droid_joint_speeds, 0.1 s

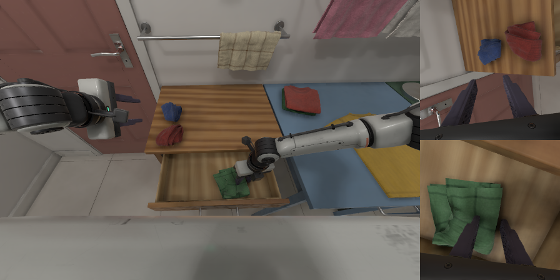R joints 79 37 -122 113 66 -56 -108, 337 -145 722, -1 7 -100, 22 -97 -7, 40. L joints 93 71 -98 140 44 -69 -12, 479 244 999, 71 -5 -70, -70 -2 -71, 51. Torso joints 372. Base. Head 0 56. Camera 141 0 1329, 56 0 -83, 0 -100 0

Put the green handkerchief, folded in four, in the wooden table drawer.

[-0.01, -0.03, 0.00, -0.01, -0.01, -0.02, 0.02, 0.73, 0.00, 0.00, 0.00, 0.00, 0.00, 0.00, 0.00, 0.60, 0.000, 0.000, 0.000, 0.00, 0.00, 0.00]
